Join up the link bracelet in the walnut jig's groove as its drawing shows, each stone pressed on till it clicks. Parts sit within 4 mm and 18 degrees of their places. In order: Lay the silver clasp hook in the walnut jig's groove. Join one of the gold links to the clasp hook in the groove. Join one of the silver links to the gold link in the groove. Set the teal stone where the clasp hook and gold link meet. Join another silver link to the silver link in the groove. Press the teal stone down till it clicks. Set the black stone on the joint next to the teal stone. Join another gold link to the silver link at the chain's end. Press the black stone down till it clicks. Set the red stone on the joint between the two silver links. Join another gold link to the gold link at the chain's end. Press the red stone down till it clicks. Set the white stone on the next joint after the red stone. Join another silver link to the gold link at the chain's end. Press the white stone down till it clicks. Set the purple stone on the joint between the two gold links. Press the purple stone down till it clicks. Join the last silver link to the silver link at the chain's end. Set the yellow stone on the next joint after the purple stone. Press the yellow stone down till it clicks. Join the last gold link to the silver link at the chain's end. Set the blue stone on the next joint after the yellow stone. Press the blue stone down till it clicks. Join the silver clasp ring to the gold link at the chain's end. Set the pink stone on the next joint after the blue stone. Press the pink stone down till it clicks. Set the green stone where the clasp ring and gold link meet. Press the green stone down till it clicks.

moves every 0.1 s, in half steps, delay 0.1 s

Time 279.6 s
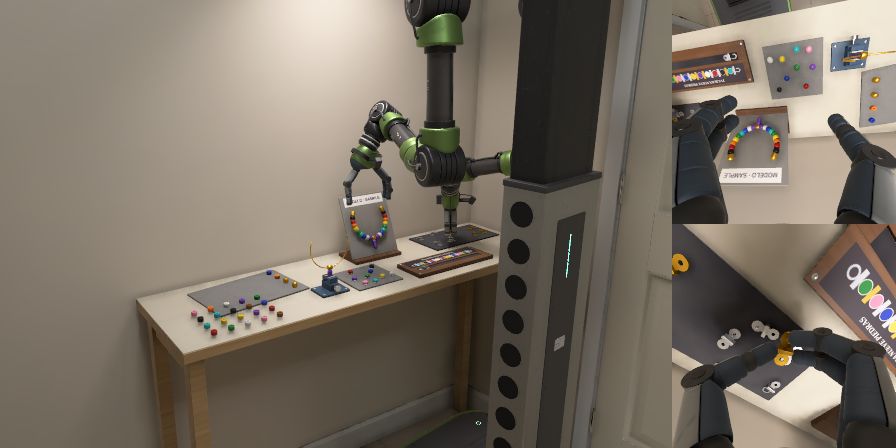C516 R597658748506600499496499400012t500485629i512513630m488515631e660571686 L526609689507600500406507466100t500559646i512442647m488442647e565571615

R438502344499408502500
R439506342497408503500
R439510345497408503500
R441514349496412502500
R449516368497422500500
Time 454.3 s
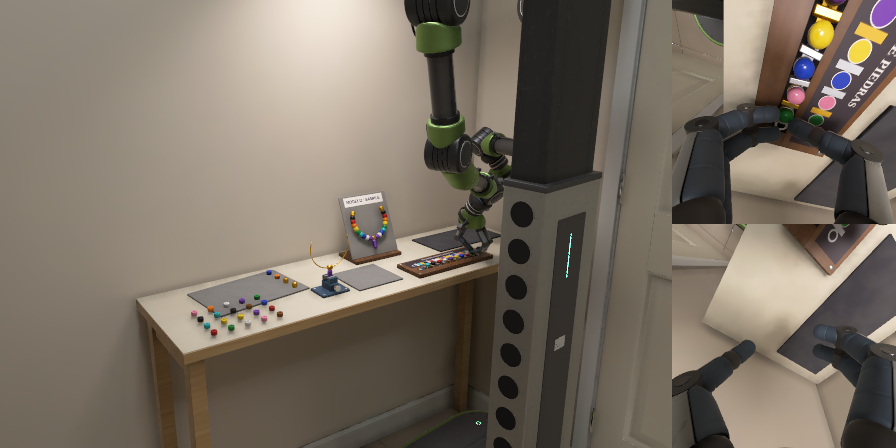C516 R638636752499600508402497522060t500461637i512538639m488538639e656569673 L613665722513599505428506570009t500514629i512486631m488489630e575569644

Lt500501500m500497500
Lm500498501
L498496499
L498494499
L498490499
L500490500
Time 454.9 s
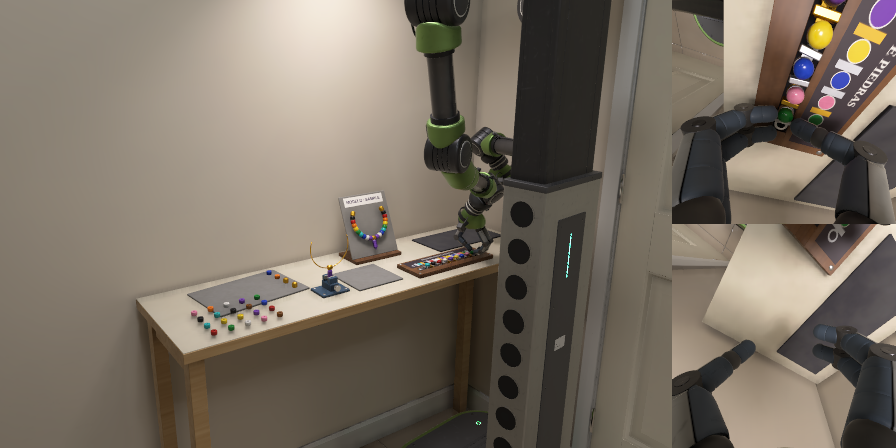C516 R639636752499600508402497522060t500461637i512538639m488538639e656569673 L613665722513599505429505570012t500515629i512485631m488486631e574569644

L500490500t500501501
hold
hold
hold
Lt500495500i500505500m500505500
hold
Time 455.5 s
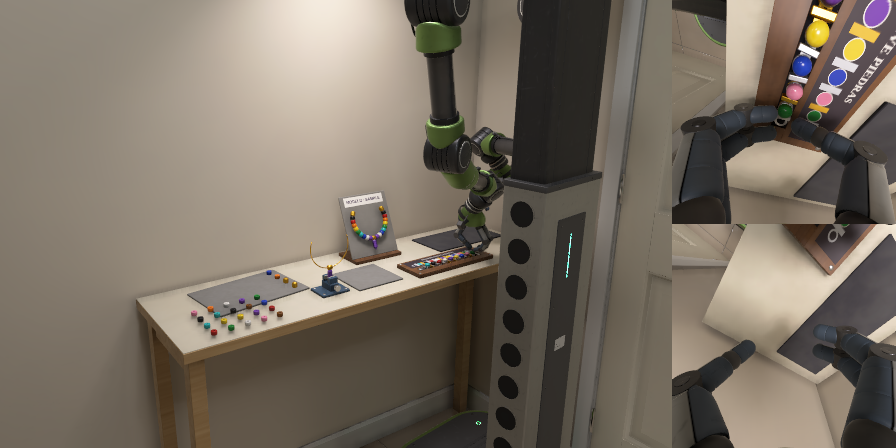C516 R639636752499600508402497522060t500461637i512538639m488538639e656569673 L613663722513599505428506570013t500516630i512485631m488486631e574569643

L500498500t500494500i500505500m500505500
Lt500495500i500505500m500505500
Lt500495500i500505500m500505500
Lt500499500i500501500m500501500
Lt500497498i500502499m500502499
